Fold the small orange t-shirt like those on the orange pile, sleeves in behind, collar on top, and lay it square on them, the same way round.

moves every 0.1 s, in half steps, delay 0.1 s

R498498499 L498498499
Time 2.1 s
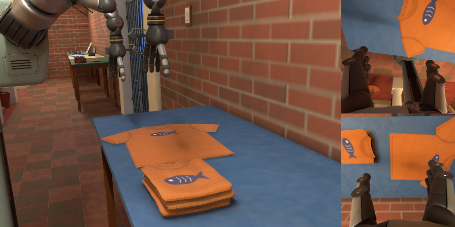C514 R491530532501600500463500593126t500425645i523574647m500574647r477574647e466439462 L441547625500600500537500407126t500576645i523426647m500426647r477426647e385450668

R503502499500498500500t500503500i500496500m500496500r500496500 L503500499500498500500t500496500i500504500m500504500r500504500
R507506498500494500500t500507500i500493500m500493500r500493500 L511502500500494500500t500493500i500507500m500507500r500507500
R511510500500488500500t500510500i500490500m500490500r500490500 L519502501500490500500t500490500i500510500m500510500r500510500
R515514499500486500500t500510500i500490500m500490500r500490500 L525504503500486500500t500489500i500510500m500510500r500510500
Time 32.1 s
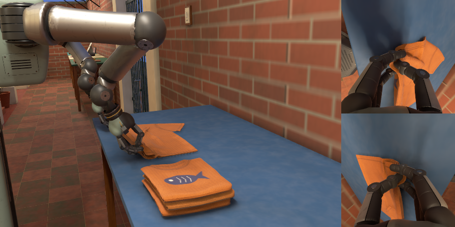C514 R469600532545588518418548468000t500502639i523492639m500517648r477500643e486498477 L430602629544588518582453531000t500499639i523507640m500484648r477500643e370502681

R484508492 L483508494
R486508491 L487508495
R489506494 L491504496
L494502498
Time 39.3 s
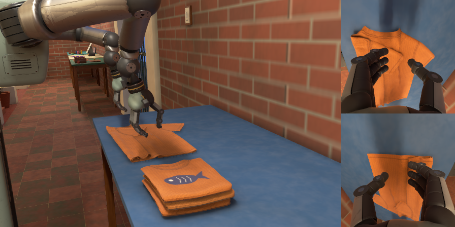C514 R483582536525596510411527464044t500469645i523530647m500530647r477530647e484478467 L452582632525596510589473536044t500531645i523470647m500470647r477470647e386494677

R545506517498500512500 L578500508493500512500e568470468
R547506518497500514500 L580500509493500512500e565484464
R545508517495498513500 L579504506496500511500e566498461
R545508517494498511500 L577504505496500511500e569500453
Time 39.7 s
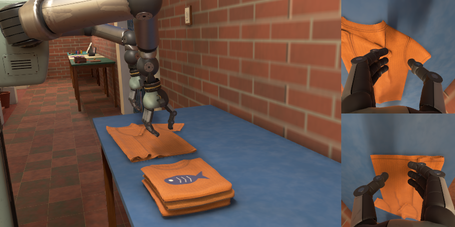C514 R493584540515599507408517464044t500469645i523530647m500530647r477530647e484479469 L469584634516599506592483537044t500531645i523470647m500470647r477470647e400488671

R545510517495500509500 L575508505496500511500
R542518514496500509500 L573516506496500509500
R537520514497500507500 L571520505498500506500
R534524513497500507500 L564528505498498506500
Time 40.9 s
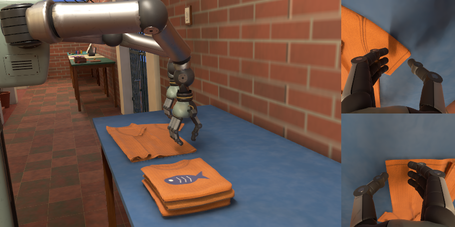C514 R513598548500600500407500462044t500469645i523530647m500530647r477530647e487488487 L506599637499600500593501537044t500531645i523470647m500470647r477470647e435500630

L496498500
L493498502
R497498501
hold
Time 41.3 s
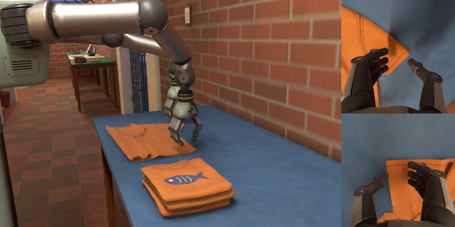C514 R513598548499600500407499462044t500469645i523530647m500530647r477530647e487488488 L506599637500600500593500537044t500531645i523470647m500470647r477470647e437501627

hold
R497498501 L489498500
hold
hold
hold
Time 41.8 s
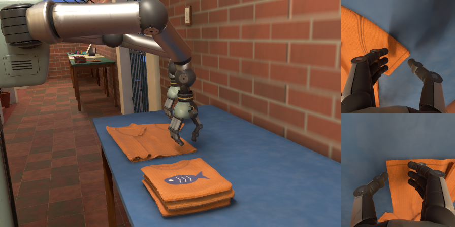C514 R513598548499600500407500462044t500469645i523530647m500530647r477530647e487488488 L506599637500600500593500537044t500531645i523470647m500470647r477470647e436501628

hold
R498500499 L493500497
R496504499 L492504499
R494508500 L492508499
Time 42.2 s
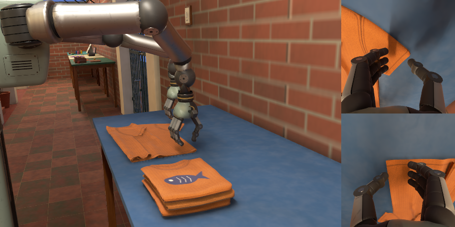C514 R513598548499600500407500462044t500469645i523530647m500530647r477530647e487488488 L506599637500600500593500537044t500531645i523470647m500470647r477470647e436501629

R494510500 L493510497
R494510500 L491510496
R494512498e500504511 L490512498
R496514499 L492514499
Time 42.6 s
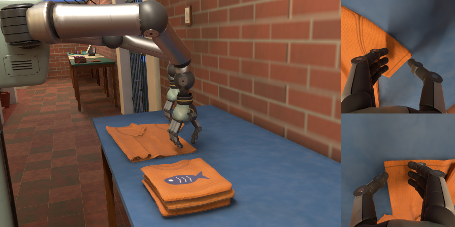C514 R512601548499600500407500462044t500469645i523530647m500530647r477530647e487490489 L505602637500600500593500537044t500531645i523470647m500470647r477470647e436502629

R496516499 L492516499
R496516499 L492516499
R497512501 L494514498
R497512501 L494510498
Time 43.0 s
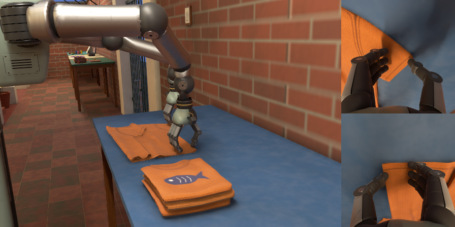C514 R512604548499600500407500462044t500469645i523530647m500530647r477530647e487491490 L505606637500600500593500537044t500531645i523470647m500470647r477470647e436505627

R498510499 L494508498
R498506499 L494506500
R498506499 L494506500
hold
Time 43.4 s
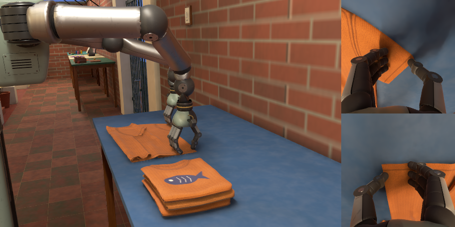C514 R512606548499600500407500462044t500469645i523530646m500530646r477530647e487493490 L505608637500600500593500537044t500531645i523470647m500470647r477470647e437507624

hold
R496504499t500501500i500499500m500499500r500498500 L492504499t500498500i500502500m500502500r500502500
R494504498t500505499i500498500m500498500 L490504498t500495499
R493504497t500515496i500493499m500493499r500492499 L488504498t500485497i500508499m500507499r500507499
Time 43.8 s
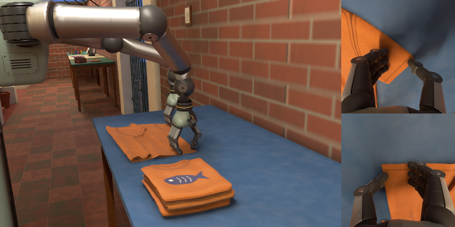C514 R512606548499600500407499462043t500469645i523529646m500529646r477529646e487493491 L505608637500600500593500537043t500531645i523470647m500471646r477471646e437507623

R493504497t500526491i500487497m500487497r500487497 L489504496t500475492i500513497m500513497r500513497
R494504498t500531487i500483496m500483495r500482495 L488504498t500470487i500518495m500517495r500517495
R494502498i500485496m500485496r500485496 L488502498t500477490i500515496m500515496r500515496
R494500498t500512496i500490498m500490498r500490498 Lt500489497i500509499m500509499r500509499
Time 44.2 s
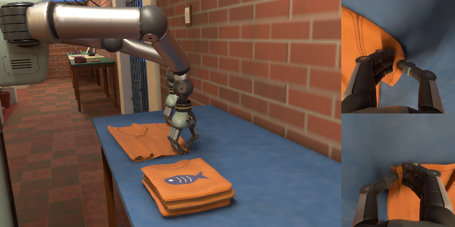C514 R511607548499600500407499462010t500490638i523518644m500518644r477518644e487493490 L504608636500600500593500537011t500510639i523482644m500482644r477482644e436507626

R494498498t500501503i500496501m500494501r500496501 L490498498t500499502m500504501r500504501
R493498497t500495505i500501502m500497501r500501502 L489498496t500504504i500499502m500503501r500499502
R493500497t500494505i500503503m500498501r500502502 Lt500511506i500495503m500499502r500495503
R493500497t500493505i500504502m500500501r500504502 L491500496t500515507i500492503m500496502r500493503
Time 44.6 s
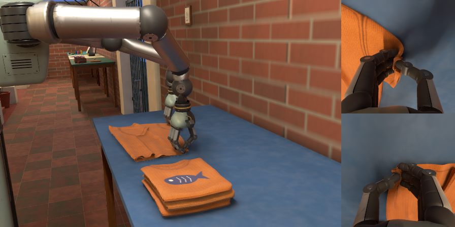C514 R510607547500600500407500462001t500495638i523510643m500513645r477510644e487493489 L503608636500600500593500537000t500505638i523489644m500487644r477489644e435506629

Rt500491504i500504502m500502501r500504502 L490500498i500495503m500497502r500495503
R494502498t500490504i500504502m500503501r500505502 L490502498t500508504i500496502m500497502r500496502
R493502497t500494503i500503502m500502502r500502502 L490502498t500503502r500498501
R493502497t500498501m500502501r500502501 L490504498t500499500i500500501m500500501r500500501
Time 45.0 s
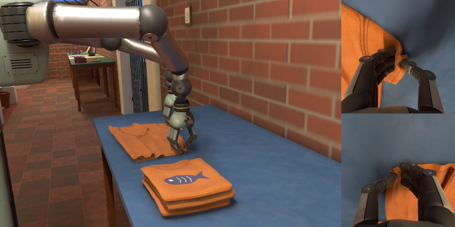C514 R510607547500600500407500462010t500487643i523513645m500514645r477513645e487493489 L502608635500600500593500537014t500516644i523485646m500485646r477485646e434505631

R493502497t500507498i500499500m500498500r500498500 L490504498t500490497i500505499m500505499r500505499
R493504497t500516493i500494498m500493498r500493498 L489504496t500480491i500510496m500510496r500510496
R493502497t500524487i500489495m500488495r500488495 L491504496t500473485i500515494m500515494r500515494
R494502498t500524486i500488495m500487495r500487495 L492502499t500477487i500513495m500513495r500513495
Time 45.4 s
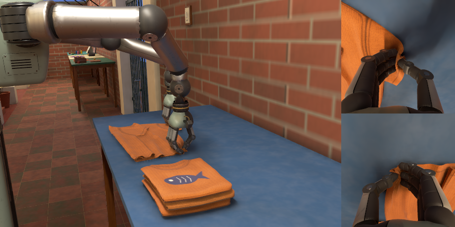C514 R509607547499600500407500462001t500493641i523510644m500512645r477510645e487493488 L501608635500600500593500537000t500507641i523491644m500489645r477492644e433505633

R494502498i500490497m500486495r500490496 L492500499i500509497m500514495r500509497
R493502497m500484494r500493497 L490500498t500480487i500506498m500517494r500506498
R493502495t500518489i500495499m500482494 L491502496
Rt500518489r500495498 Lt500481488r500504499
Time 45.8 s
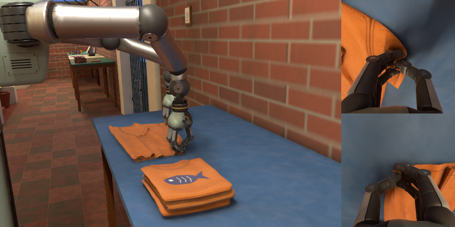C514 R508607546500600500407500462000t500499639i523500641m500514646r477501641e487493487 L500608635500600500593500537000t500503640i523502640m500486645r477501641e433504634

Rm500481493 Lm500519494
Ri500497499r500495498 Lt500481488i500502500m500519493r500503499
Rt500517489m500479492 Lm500520493
Lt500481488r500503499
Rr500496499 Li500502499
Rt500517489 Lt500480487m500521492r500504498
Ri500499500m500478492
Rt500518488r500496498
Lm500522492
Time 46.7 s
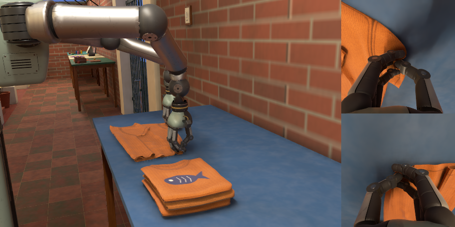C514 R508606546500600501407500462000t500501639i523496640m500515647r477498641e487493487 L500608635500600500593500537000t500502640i523505640m500485646r477504640e433504635

Ri500499500 L494502500
R496502499499502497500m500477491r500496498 L494496500
R494498498500502496500 L492488499501500496500
R494494498502500494500i500499499 L490478498502500494500i500502500m500523491
R496488499502500494500r500496498 L486470497502500494500m500525491r500503499
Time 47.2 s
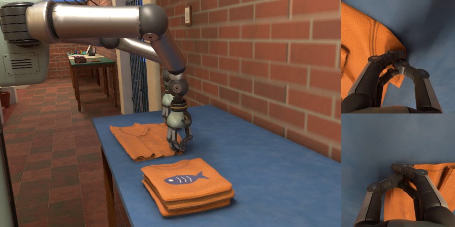C514 R508606546501600501407502463000t500502639i523495640m500516647r477497641e487492487 L500606634501600501593498537000t500498639i523505640m500483648r477504640e431503637

R495484496503500493500m500476490 L483466494503500493500t500485490m500526490
R494484498503500493500t500514490i500499500 L481462493504500491500r500504499
R494484498504500491500m500475490r500496499 L477462493504500491500i500502500
R496484499504500489500 L476462491504500491500t500486491m500527489
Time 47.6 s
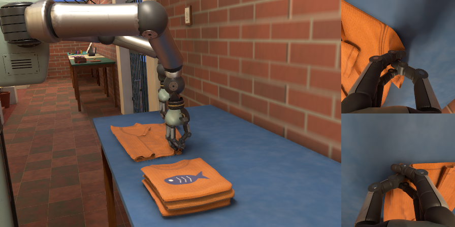C514 R507603546507600503407507463000t500505637i523494639m500516648r477496641e487491483 L497599633507600503593492537000t500495637i523507640m500483649r477506641e426498647

R494484498505500487500 L470466489504500489500i500502499r500503498
R494486498508500486500t500514490i500499500r500496498 L466468487505500487500m500528488r500504498
R493486497509500482500m500474489 L463470486505500487500t500486490
R489488496507500481500 L459474485506500485500i500501500m500529488
